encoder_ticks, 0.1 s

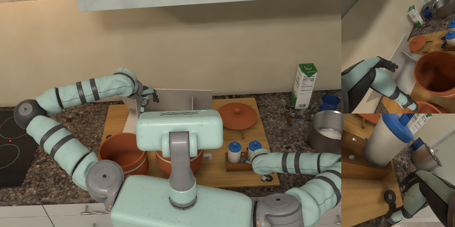R joints 70 59 -92 117 66 -97 147, 448 -222 33, 0 0 -100, 86 -50 0, 29, tips 13 11 90, 13 68 91, 5 37 63. L joints 110 93 -83 128 113 -78 71, 410 231 344, 0 1 -100, -97 25 0, 81, tips 13 10 103, 18 -89 104, 3 -90 105. Torso joints 343. Base. Camera -447 -145 1127, 71 25 -66, 27 -96 -7
2846,2714,1005,3378,2795,943,3719,29,13,11,90,13,68,91,5,37,63,3302,3103,1102,3506,3334,1166,2855,81,13,10,103,18,-89,104,3,-90,105,343,0,0,2048

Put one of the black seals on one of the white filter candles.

2828,2700,1001,3356,2771,958,3717,29,13,11,90,13,68,91,5,37,62,3302,3103,1102,3506,3334,1166,2854,81,13,10,103,18,-89,104,3,-90,105,343,0,0,2048
